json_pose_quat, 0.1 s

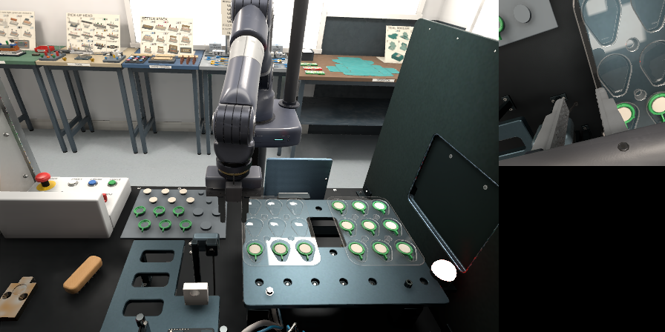R 647 -70 180, 1 0 -100, -1 100 0, 35. Base. Camera 1140 -66 646, -83 4 -56, 3 100 4
{"arm": {"position": [0.647, -0.070, 0.180], "rotation": [0.006, -0.004, 1.000, 0.002], "gripper": 0.035}, "base": [0.000, 0.000, 0.000]}

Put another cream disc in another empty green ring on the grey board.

{"arm": {"position": [0.600, -0.098, 0.172], "rotation": [0.003, -0.004, 1.000, 0.001]}}
